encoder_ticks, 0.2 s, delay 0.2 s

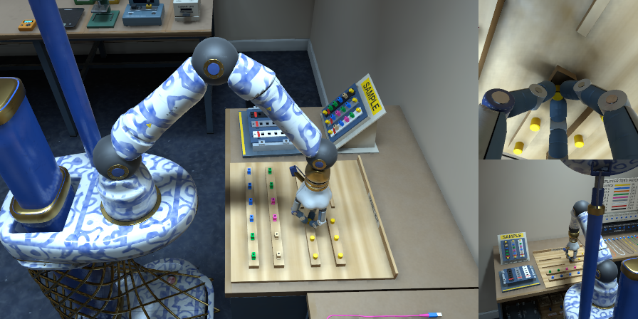R joints -13 41 -20 100 19 42 -17, 543 -17 41, 1 0 -100, 100 2 1, 7, tips 0 -12 146, 10 5 146, -10 6 147. Torso joints 535. Base. Camera 349 -694 962, 0 70 -71, 100 -1 -1
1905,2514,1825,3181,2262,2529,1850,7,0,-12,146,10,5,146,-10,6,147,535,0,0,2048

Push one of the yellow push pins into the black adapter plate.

1896,2490,1817,3180,2251,2554,1860,0,0,-1,140,-5,-3,138,4,-3,138,535,0,0,2048
